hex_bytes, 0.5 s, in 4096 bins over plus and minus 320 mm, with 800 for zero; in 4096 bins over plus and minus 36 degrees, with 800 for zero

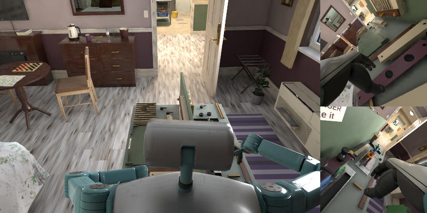R 382 839 812, 4 100 1, 1 -1 100, 42, tips 15 18 125, 21 75 125, 4 75 125. L -102 999 793, 0 100 0, 12 0 -99, 60, tips 15 -9 125, 21 -84 125, 4 -85 125. Base. Camera 1050, -1 54 84, 100 2 0

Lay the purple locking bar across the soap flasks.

8008008008008008009008008008008008008008008008008107F58E27F97FA7FE5F6800800800800800800800800800800800800
